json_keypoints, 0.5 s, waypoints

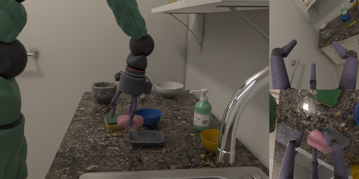R 134 -495 96, 1 23 -97, 86 -50 -11, 63. L 497 79 330, 26 -96 -14, -95 -23 -20, 102. Camera -611 -480 410, 96 -6 -28, -7 -100 0
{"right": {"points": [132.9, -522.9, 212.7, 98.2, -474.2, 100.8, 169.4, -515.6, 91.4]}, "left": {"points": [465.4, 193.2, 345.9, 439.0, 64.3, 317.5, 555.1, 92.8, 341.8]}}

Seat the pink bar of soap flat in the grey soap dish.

{"right": {"points": [131.2, -577.6, 187.0, 102.3, -528.7, 74.4, 165.8, -573.0, 65.8]}, "left": {"points": [465.4, 193.2, 345.8, 439.0, 64.3, 317.4, 555.1, 92.9, 341.8]}}
